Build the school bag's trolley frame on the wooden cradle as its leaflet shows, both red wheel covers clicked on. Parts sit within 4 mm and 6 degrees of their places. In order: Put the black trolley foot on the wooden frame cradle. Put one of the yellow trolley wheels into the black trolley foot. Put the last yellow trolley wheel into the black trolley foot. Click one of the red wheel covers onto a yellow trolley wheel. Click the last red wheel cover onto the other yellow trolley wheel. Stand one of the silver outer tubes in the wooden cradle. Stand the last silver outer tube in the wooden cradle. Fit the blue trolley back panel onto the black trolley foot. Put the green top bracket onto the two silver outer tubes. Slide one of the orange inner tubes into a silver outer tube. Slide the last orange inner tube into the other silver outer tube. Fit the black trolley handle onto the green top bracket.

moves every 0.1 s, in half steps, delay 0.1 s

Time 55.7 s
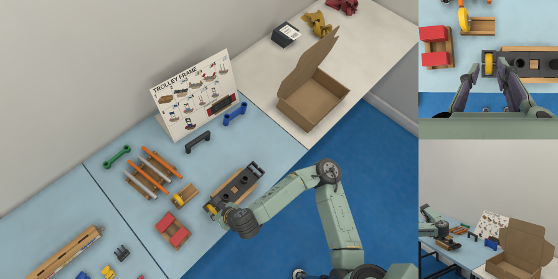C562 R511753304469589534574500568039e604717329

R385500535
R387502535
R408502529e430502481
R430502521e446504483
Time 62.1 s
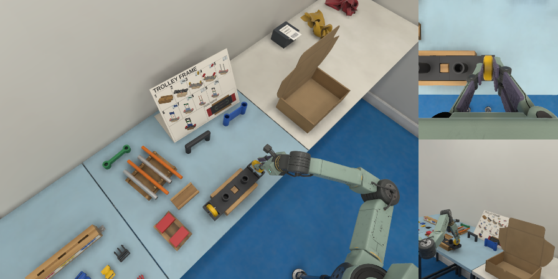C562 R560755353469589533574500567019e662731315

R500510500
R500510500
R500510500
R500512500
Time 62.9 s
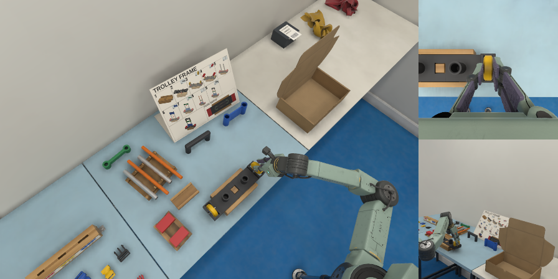C562 R560760353469589534574500567019e663734314

R500512500
R500512500
R500510500
R500510500
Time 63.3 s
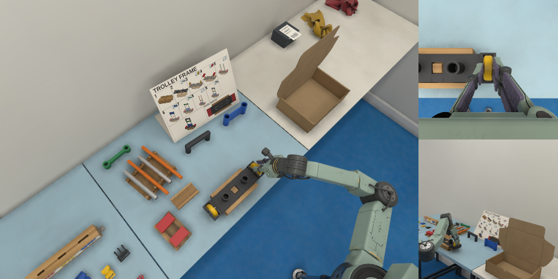C562 R560762353469589533574500567019e663735314

R500510500
R500510500
R500510500
R500512500
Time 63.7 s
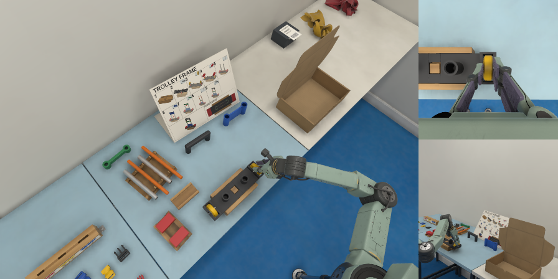C562 R560765353469589533574500567019e663736313

R500512500
R500508500
hold
R500500500
hold
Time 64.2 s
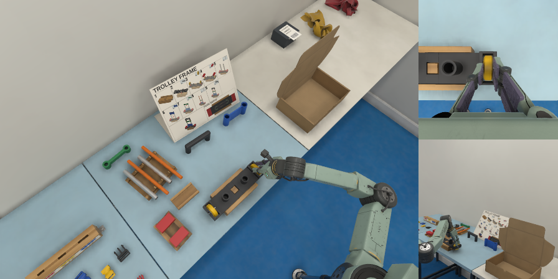C562 R560766353469589534574500567019e663737313

hold
hold
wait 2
R500502500500500500517
hold
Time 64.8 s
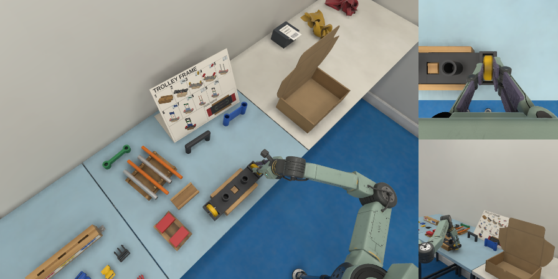C562 R560766353469589534574500567020e663737313

hold
hold
hold
hold
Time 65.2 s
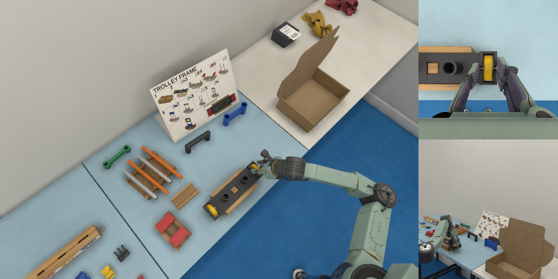C562 R560766353469589533574500567035e663737313

hold
hold
R504488498
R507472493
R513446485
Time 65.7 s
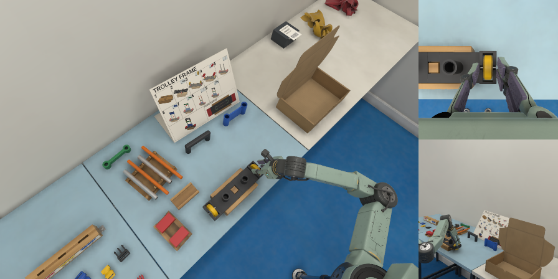C562 R561763352469589534574500567036e664736313

R512428475
R480446456505500506500
R438476438511500509540
R412496426513500511540
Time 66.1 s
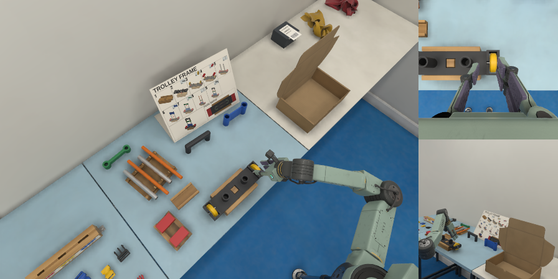C562 R556752343466586537574500567036e662730316

R406504423513500511540
R402506423511500513540
R402506427511500511540
R401506431511498511540
